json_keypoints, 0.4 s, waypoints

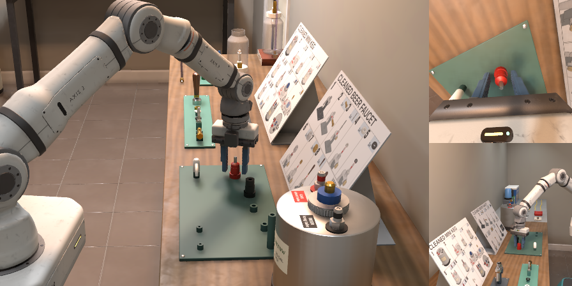R 463 528 835, 1 0 -100, 98 -20 1, 42. Camera 546 -947 1556, -8 91 -40, 100 10 1
{"arm": {"points": [461.4, 527.3, 954.7, 432.5, 533.8, 834.4, 493.0, 521.5, 835.1]}}

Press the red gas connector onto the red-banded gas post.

{"arm": {"points": [461.3, 527.2, 954.5, 452.7, 529.6, 834.4, 472.6, 525.6, 834.6]}}
